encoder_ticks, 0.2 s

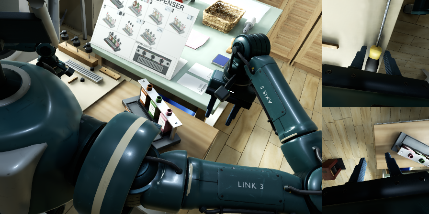R joints 102 76 -80 118 -76 108 -135, 358 -340 1076, 0 0 -100, 1 100 0, 46. L joints 68 58 -87 107 73 -80 131, 421 270 825, 1 2 -100, -99 17 0, 42. Torso joints 388. Base. Camera -165 -300 1536, 71 16 -69, 37 -91 16
3210,2910,1142,3387,1179,3277,511,46,2822,2705,1061,3269,2879,1142,3542,42,388,0,0,2048

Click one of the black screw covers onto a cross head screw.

3210,2911,1142,3387,1178,3277,511,46,2826,2705,1063,3271,2882,1138,3543,42,388,0,0,2048
